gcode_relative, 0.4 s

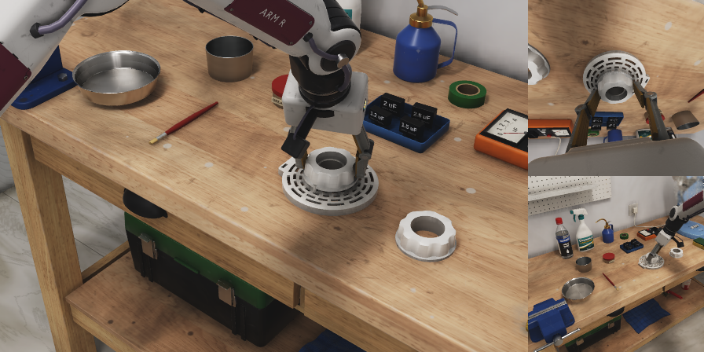R 737 -32 49, 38 16 -91, -39 92 0, 73. Camera -15 -525 685, 62 51 -60, 63 -78 0

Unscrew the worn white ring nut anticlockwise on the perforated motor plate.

G91 G1 X1.8 Y-1.7 Z3.7 A-0.1 B0.2 C25.7 S64.0
